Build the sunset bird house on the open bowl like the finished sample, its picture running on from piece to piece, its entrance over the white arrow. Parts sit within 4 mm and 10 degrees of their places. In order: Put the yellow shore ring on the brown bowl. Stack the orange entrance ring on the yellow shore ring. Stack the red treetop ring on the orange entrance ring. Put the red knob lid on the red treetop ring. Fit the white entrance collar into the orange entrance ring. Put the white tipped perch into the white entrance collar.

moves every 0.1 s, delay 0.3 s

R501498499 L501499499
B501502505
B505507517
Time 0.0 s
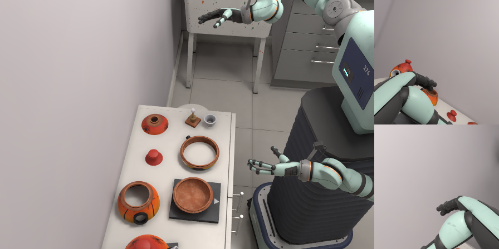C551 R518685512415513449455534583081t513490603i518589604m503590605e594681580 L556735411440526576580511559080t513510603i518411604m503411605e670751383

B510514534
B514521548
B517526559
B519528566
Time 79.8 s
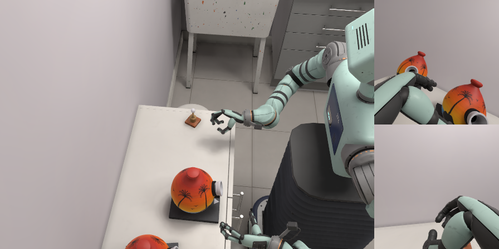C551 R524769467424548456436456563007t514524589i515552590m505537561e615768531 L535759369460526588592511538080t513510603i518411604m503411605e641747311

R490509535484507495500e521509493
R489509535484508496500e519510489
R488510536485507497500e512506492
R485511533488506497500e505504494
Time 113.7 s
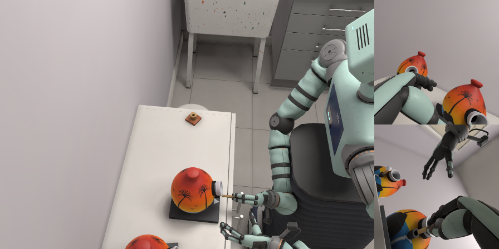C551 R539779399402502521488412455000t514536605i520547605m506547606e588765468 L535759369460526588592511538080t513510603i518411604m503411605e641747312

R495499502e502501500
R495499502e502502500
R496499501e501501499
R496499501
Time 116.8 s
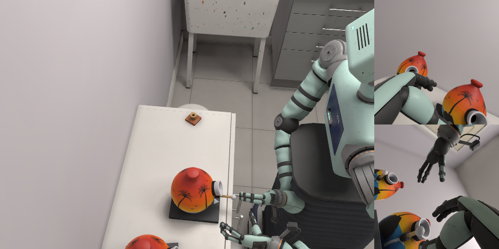C551 R546775399402504520487412455047t512509605i520569605m506569606e593770472 L536759369460526588592511538080t513510603i518411604m503411605e641747312

R503474506
R501486503
hold
R501498501
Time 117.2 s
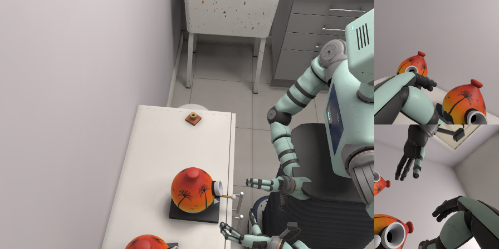C551 R549758402402504520487412454047t512509605i520569605m506569606e587767478 L535759369460526588592511538080t513510603i518411604m503411605e641747311

hold
R501498503 L501500503
R502496513 L500508510
R503493526 L499517518
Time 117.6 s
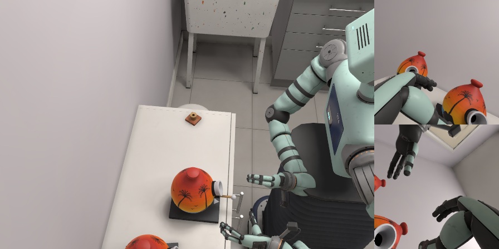C551 R549755403402503520488412454047t512509605i520569605m506569606e586767479 L535759369460526588592511538080t513510603i518411604m503411605e641747311

R504490536 L499524525
R505489541e494498537 L499529530
R506489544e495495539 L498531532
R505488544e497494540 L498530531
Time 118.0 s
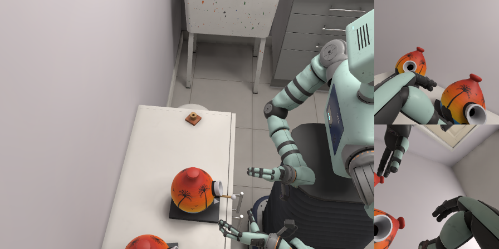C551 R550753410402503520488412454047t512509605i520569605m506569606e585767484 L535764374460526588592511538080t513510603i518411604m503411605e641753316

R505489540e500493537 L500524531
R505491535e501493532 L502516530
R504492529e502493526 L503508526
R503494522e502494520 L504501521
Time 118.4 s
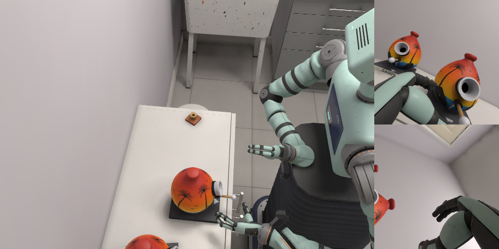C551 R552749429402504520487412454047t512509605i520569605m506569606e584765502 L534778388460525588592511538080t513510603i518411604m503411605e640765328

R502496512 L503498512
hold
hold
hold
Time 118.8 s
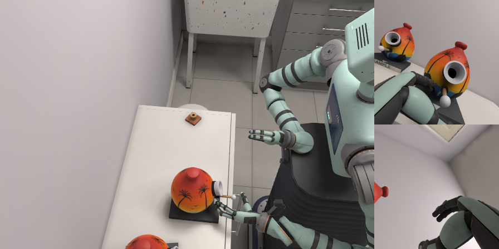C551 R554746440402503520488412454047t512509605i520569605m506569606e584762514 L535782399460526588592511538080t513510603i518411604m503411605e641771340

hold
hold
hold
R501500500
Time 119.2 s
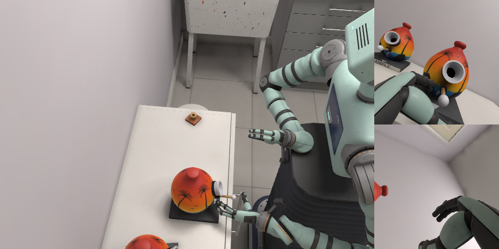C551 R554746440402503520488412455047t512509605i520569605m506569606e584762515 L535782399460526588592511538080t513510603i518411604m503411605e642771341

hold
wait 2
L501499503
L502499505
L502499505
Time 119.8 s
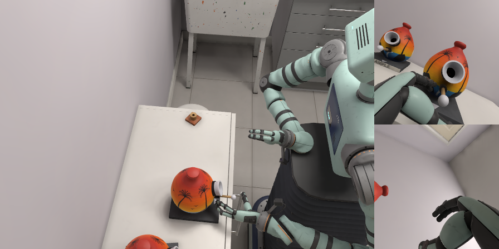C551 R554747440402503520488412455047t512509605i520569605m506569606e585762515 L535782399460526588592511538080t513510603i518411604m503411605e642771341

L501499504
L501499503
L501498502
hold
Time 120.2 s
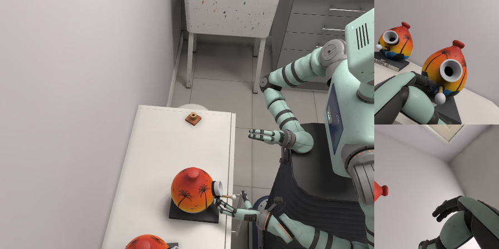C551 R554747440402503520488412455047t512509605i520569605m506569606e585762515 L536782400460526588592511538080t513510603i518411604m503411605e642772343

hold
L501499502
hold
L501498502
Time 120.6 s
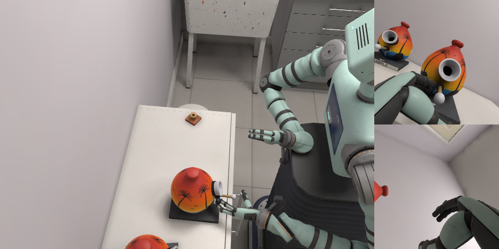C551 R554747440402503520488412455047t512509605i520569605m506569606e585762515 L536782401460526588592511538080t513510603i518411604m503411605e642772344

L501498502
hold
hold
hold
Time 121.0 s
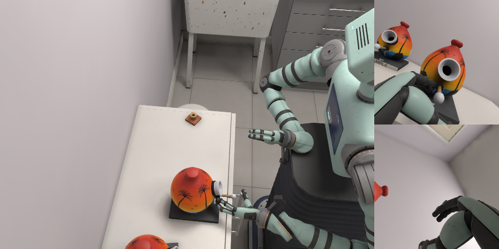C551 R554747440402503520488412455047t512509605i520569605m506569606e585762515 L536782402460526588592511538080t513510603i518410604m503411605e642773344

hold
L500499490
L498497479
L499490471
L500481466
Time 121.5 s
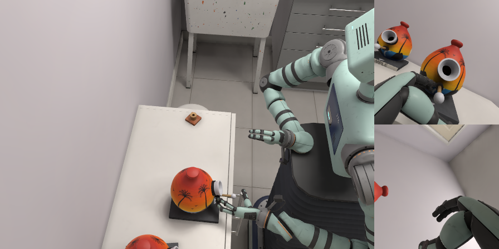C551 R554747440402503520488412455047t512509605i520569605m506569606e585762515 L536782402460526588592511538080t513510603i518410604m503411605e642773345

L502472463
L503465463
L503465466
L503468470
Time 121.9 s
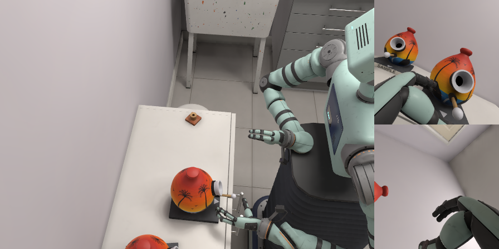C551 R554747440402503520488412455047t512509605i520569605m506569606e585762515 L535778390460526588592511538080t513510603i518411604m503411605e641767332

L503474476
L502481483
L501488491
hold
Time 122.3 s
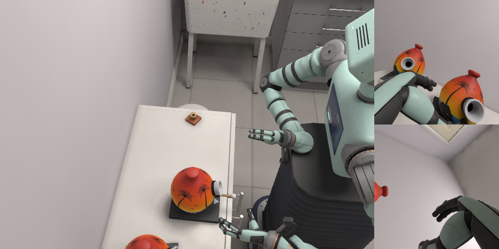C551 R554747440402503520488412455047t512509605i520569605m506569606e585762515 L535764374461526588592511538080t513510603i518411604m503411605e642753316

hold
hold
hold
hold
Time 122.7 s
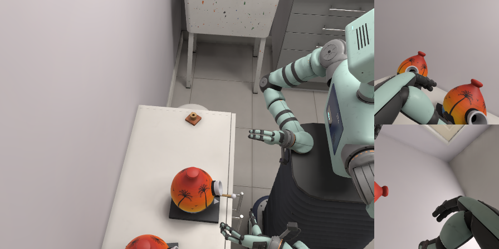C551 R554747440402503520488412454047t512509605i520569605m506569606e585762515 L536759369460526588592511538080t513510603i518411604m503411605e641747311

hold
hold
hold
hold
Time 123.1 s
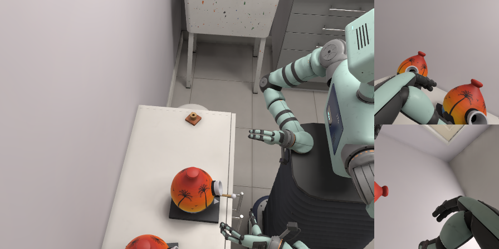C551 R554747440402503520488412455047t512509605i520569605m506569606e585762515 L536759369460526588592511538080t513510603i518411604m503411605e641747311

hold
hold
hold
hold
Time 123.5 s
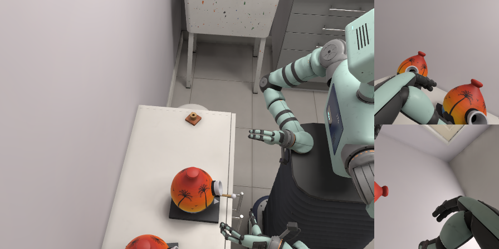C551 R554747440402503520488412455047t512509605i520569605m506569606e585762515 L535759369460526588592511538080t513510603i518411604m503411605e641747311

done
